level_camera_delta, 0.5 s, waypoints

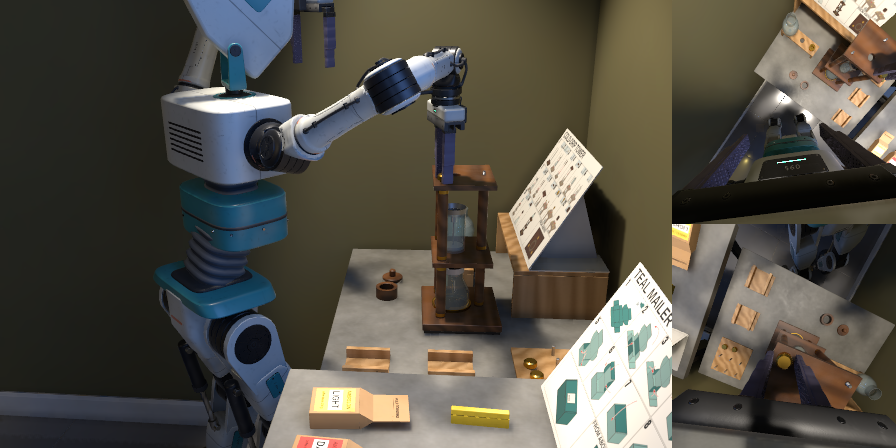R 234 444 1525, 0 100 0, -16 0 99, 39. L -64 205 1772, 0 100 0, 61 0 -79, 128. Base. Camera 1555, -1 34 94, 100 3 0

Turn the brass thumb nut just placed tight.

R500500500500364499500 L500500500 B500500500
